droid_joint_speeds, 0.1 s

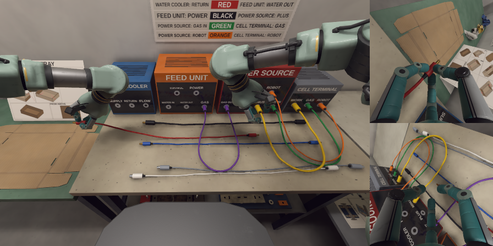R joints 114 23 -119 96 142 -134 23, 514 -260 171, 2 -65 -76, -2 76 -65, 28, tips 0 -22 147, 19 11 147, -19 11 147. L joints 107 36 -120 96 130 -137 19, 519 381 128, -2 71 -70, -2 70 71, 11, tips 0 12 144, 13 -6 145, -13 -6 145. Torso joints 340. Base. Head 0 45. Camera 108 1 528, 71 0 -71, 0 -100 0

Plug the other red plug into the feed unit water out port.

[-0.01, 0.00, 0.01, -0.02, 0.00, -0.01, -0.04, 0.80, 0.000, 0.000, 0.000, 0.000, 0.000, 0.000, 0.000, 0.000, 0.000, 0.01, 0.05, -0.01, 0.02, -0.03, 0.01, -0.03, 1.00, 0.000, 0.000, 0.000, 0.000, 0.000, 0.000, 0.000, 0.000, 0.000, 0.000, 0.000, 0.000, 0.00, 0.00, 0.00]
